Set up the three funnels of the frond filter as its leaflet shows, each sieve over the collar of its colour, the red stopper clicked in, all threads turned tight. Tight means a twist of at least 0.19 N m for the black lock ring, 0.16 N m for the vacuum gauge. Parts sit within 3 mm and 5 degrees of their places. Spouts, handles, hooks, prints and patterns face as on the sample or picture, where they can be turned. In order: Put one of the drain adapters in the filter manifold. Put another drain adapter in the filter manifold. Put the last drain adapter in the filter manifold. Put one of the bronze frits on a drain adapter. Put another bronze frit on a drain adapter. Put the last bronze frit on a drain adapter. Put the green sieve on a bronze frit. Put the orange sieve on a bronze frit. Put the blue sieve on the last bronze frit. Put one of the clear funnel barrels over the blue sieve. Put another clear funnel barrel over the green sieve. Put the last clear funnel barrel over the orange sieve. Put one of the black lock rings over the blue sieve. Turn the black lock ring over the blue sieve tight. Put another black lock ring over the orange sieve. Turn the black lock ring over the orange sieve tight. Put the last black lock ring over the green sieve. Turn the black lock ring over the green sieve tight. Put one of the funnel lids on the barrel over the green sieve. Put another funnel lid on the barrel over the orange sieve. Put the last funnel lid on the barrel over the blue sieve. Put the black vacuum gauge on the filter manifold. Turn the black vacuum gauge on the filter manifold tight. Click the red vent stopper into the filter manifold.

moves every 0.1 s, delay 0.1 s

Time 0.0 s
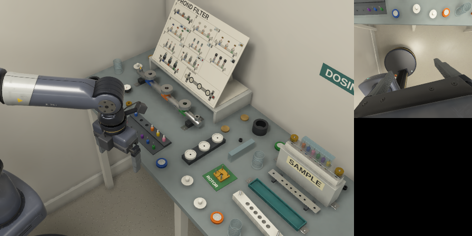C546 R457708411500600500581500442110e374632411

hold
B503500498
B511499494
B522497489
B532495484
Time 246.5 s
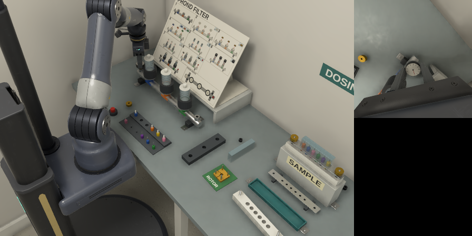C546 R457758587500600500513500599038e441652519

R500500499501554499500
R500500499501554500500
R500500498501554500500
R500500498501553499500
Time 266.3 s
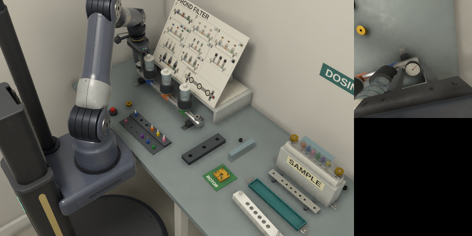C546 R457758587500600500443500582048e441652519

R500499498500509500500
R500500498500526500500
R500500499500542500500
R500500499500550500500
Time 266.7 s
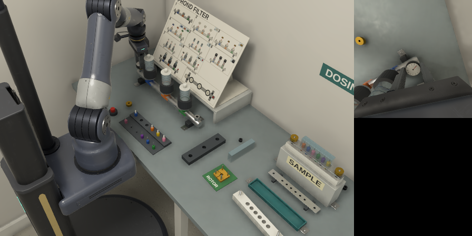C546 R457758587500600500468500595038e441652519

R500500499501552500500
R500500499501551499500
R500500499501551499500
R500500498501551500500
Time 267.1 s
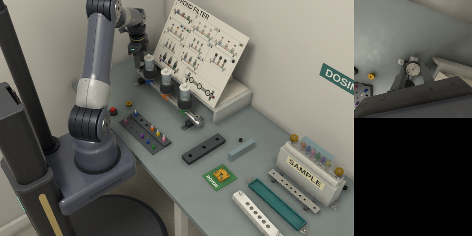C546 R457758587500600499542500591038e441652519

R500500498501552500500
R500500498501551499500
R500500498500552499500
R500500498500552499500
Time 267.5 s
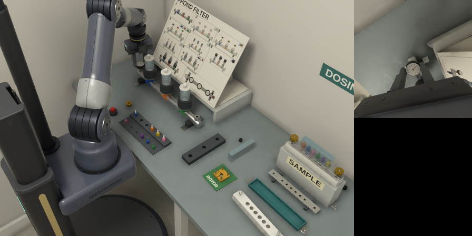C546 R458758587500600500597500525038e441652519

R500500498500551499500
R500500498500551499500
R499500498500551499500
R499500498500551499500
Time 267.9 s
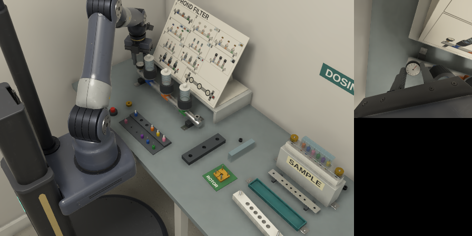C546 R458758587500600500592500460038e441652519

R499500498500552499500
R499500498500552499500
R499500498500552500500
R499500498500551500500
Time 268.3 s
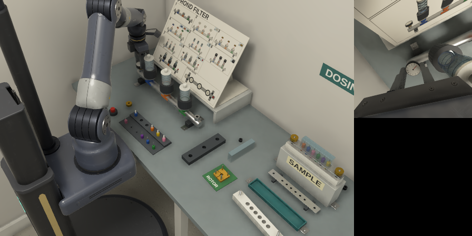C546 R458758587500600500528500404038e441652519

R499500498500551500500
R498500498500552500500
R498500499500549500500
R498500499501542500500
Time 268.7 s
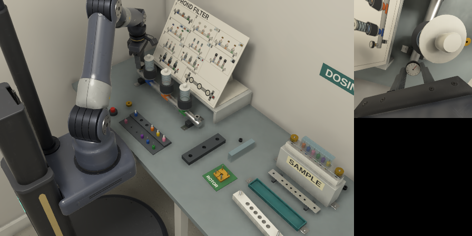C546 R458758587500600500462500407038e441652519

R499500499501531500500
R499500499501518500500
hold
hold
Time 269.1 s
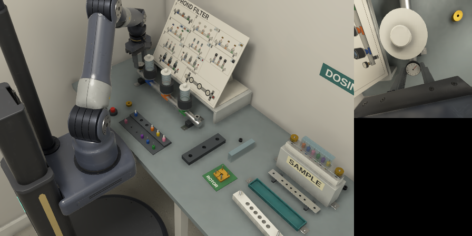C546 R458758587500600500431500428038e441652519

R500499499500500500500
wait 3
R500499499500500500511
hold
hold
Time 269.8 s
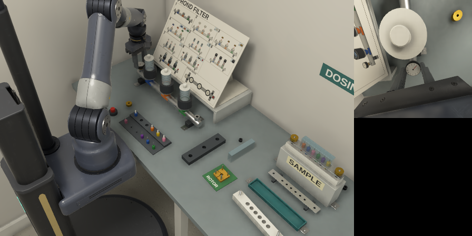C546 R458758587500600499431500428043e441652519

hold
hold
R499494499501501500500
R498487497
R493486484500499500500
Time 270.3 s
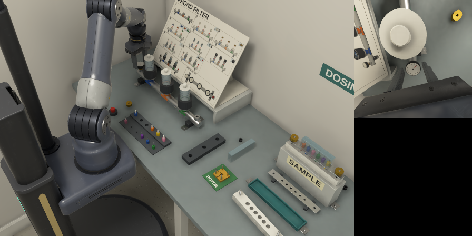C546 R458757586500600500430500428049e440651517

R486490468500496500500
R480495454500494500500
R477500446500492500500
R476503443500491500500
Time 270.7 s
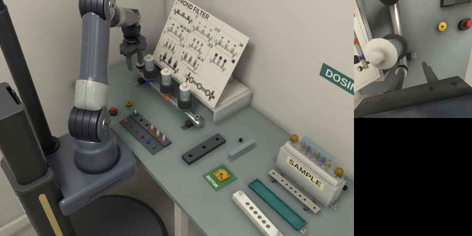C546 R452754574500600500434500425049e437644509

R475505443500490500500
R476507444500490501500
R476510443500489501500
R478514447499490500500
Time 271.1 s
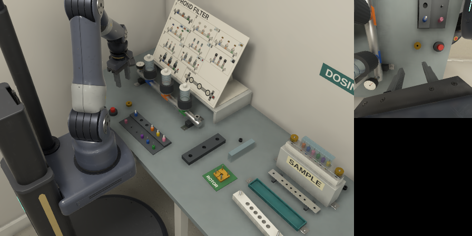C546 R441756550500600501446501416049e432636493

R481517455499491500500
R487517469500493501500
R493515483500494501500
R498509494
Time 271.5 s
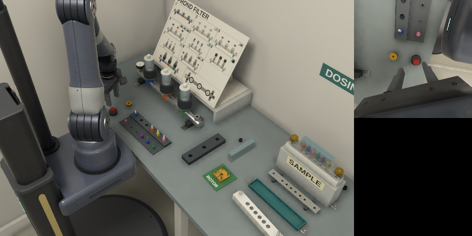C546 R432763531500600501458501409049e428633486

R500503498499499500500
hold
hold
hold
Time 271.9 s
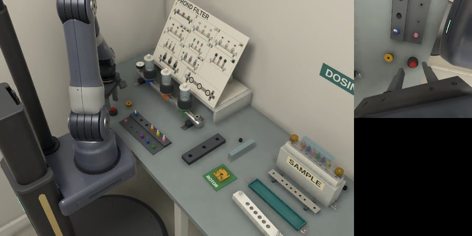C546 R432766530500600500461500408049e428634488

hold
R501500500
R501501500
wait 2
R499505499500500500484
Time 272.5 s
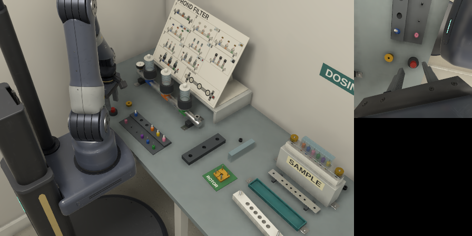C546 R432766530500600500461500408049e429634488

R499511499
R499515499
R500515499
R500511499
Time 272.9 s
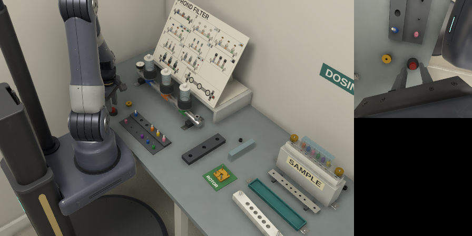C546 R431771530500600500461500408033e429636495

R501506499
R501502499
hold
hold
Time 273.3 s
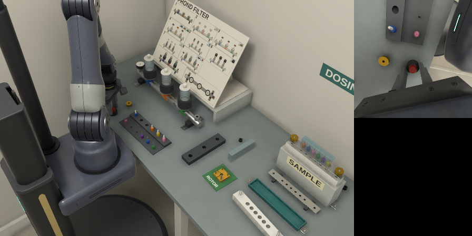C546 R431773530500600500461500408033e429637497

R500500500500500500476
hold
R500499499
hold
hold
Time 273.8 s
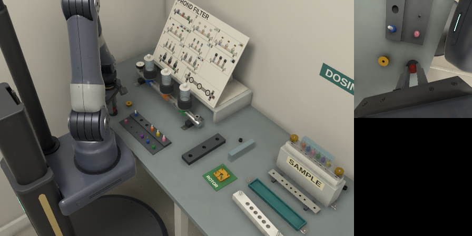C546 R431774530500600500460500408019e429637497

hold
R500499499
R501493499
R501483499
R504468498501499500500
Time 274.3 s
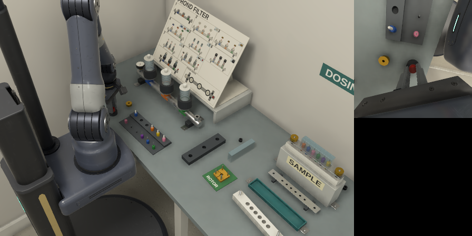C546 R431772530500600500461500408018e429637496

R509456495
R522453488500498500500
R534458481
R545470474499498500500
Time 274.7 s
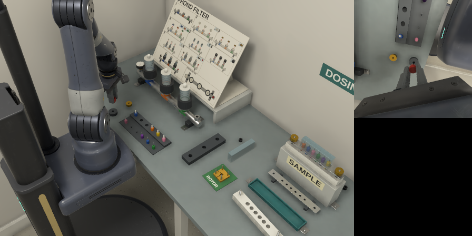C546 R436755527500600501462501407018e428631475

R551483471499497500500
R556492471499497499500
R558496474499497499500
R560497479499496499500
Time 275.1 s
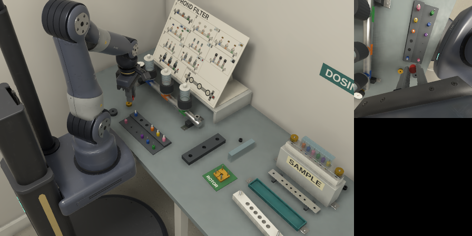C546 R457746516499600501466500406018e427630462

R563498483499496499500
R563498489500497499500
R563498494500497499500
R563500499499497499500
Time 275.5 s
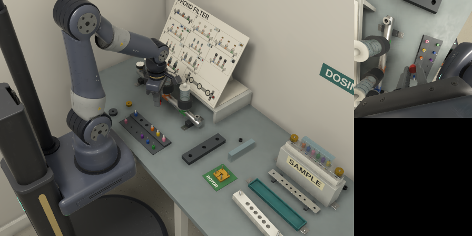C546 R483745508499600501470501404018e435630468

R562504501499497500500
R556514502500497500500
R545523501500497499500
R527523501500498499500
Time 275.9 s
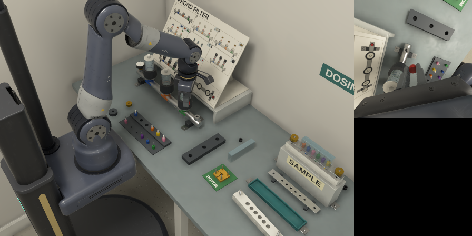C546 R509747508499600500475500403018e453635476

R511519500
R503510500500499499500
hold
hold
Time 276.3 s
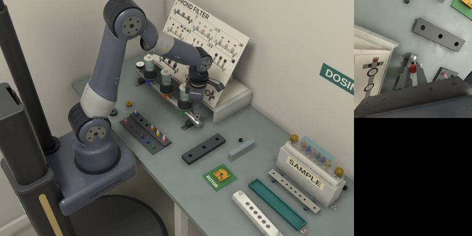C546 R517754508500600500477500403018e461639479

R499500499
R499501499
R499505500
R499510500
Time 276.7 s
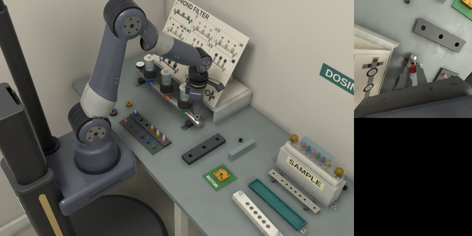C546 R517755508500600500477500403018e461639479

R499511500
R499510499
R499508499
R500506500
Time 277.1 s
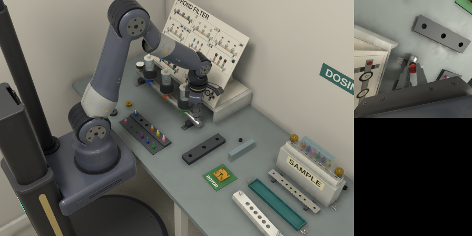C546 R516759508500600500477500403018e464640481

hold
hold
hold
R499503499
R499505499
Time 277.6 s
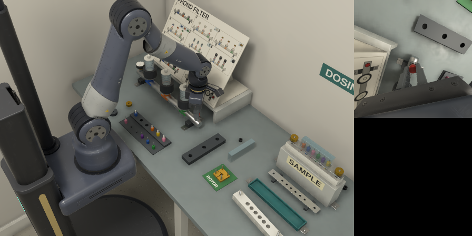C546 R517761508501600500477500403018e465641481

R499506500
R499506500
R499507500
R499508500
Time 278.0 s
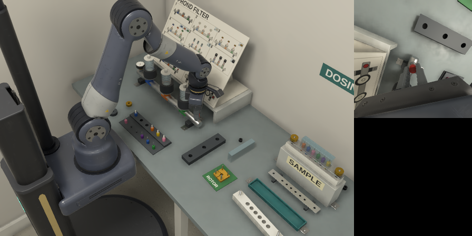C546 R517761508501600500477500403018e466641482

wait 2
R499510500
R499512500
R498512500
R498513500
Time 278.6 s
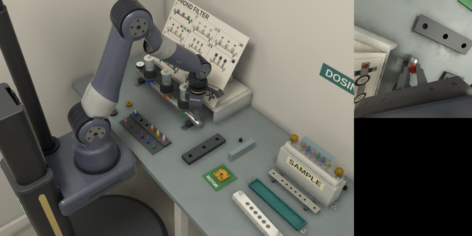C546 R517762508501600500477500403018e466641482

hold
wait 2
R498507500
R498503500
R498500500
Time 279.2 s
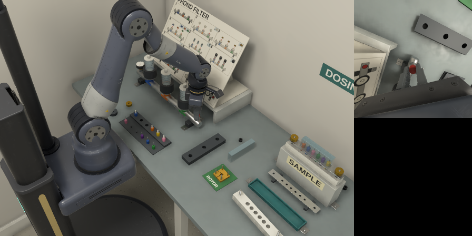C546 R517762508501600500477500403018e466641482

R498499500
R498498500
hold
hold
R499499500500500500500
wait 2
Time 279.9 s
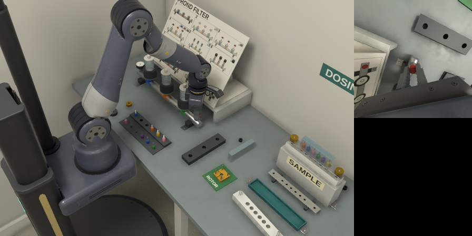C546 R517762508501600500477500403018e466641482

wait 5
R499499500500500500532
hold
hold
R500500499
hold
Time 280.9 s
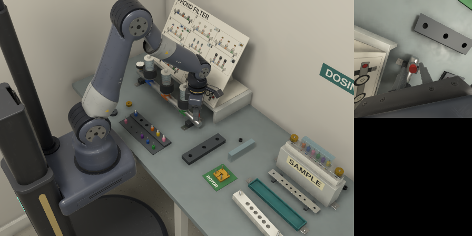C546 R516762508501600500477500403038e465641482

hold
R500498499
R499490500500500501500
R497481497
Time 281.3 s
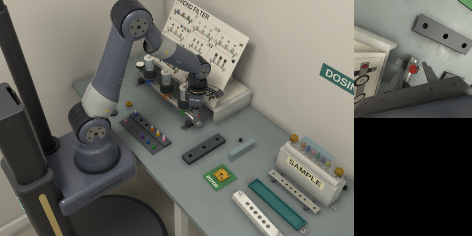C546 R517762508501600500477500403050e466641482

R489472488
R479466477
R471465467
R466467462
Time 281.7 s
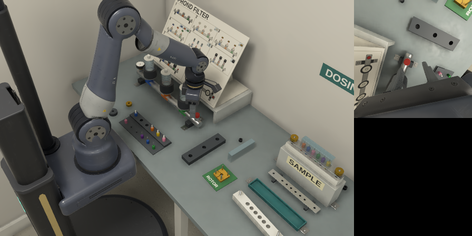C546 R510749502500600500477500403050e450634472

R467471462
R471475467
R479482477
R488489486
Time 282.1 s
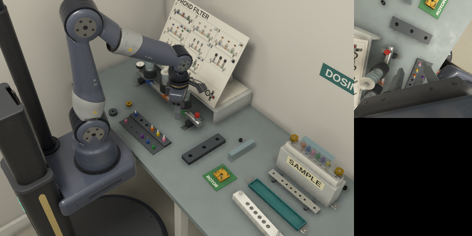C546 R498738488501600500477500403050e433630463

R495496493
R499499498
hold
hold
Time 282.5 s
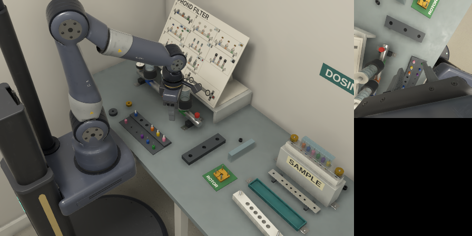C546 R494735484500600500477500403050e428630461

hold
hold
hold
hold
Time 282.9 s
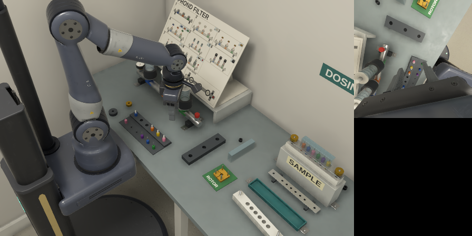C546 R494735484500600500477500403050e428630461

hold
hold
hold
